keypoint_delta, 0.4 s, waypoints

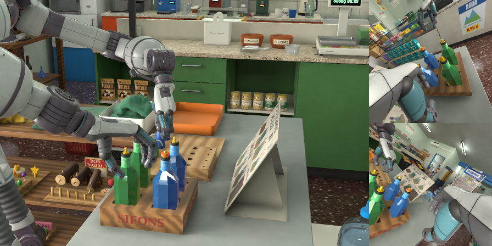R -128 488 1119, 29 95 12, 87 -32 37, 49, tips 22 23 153, 30 93 154, 6 93 154. L -72 552 1532, -2 100 8, -28 -9 96, 19, tips 24 -30 134, 25 -86 135, 9 -54 93. Camera 743, 0 32 95, 100 -1 0

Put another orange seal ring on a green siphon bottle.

R500500500496501498504499502t500500500i500500500m500500500 L522606630501500497501499497t500500500i500500500m500500500
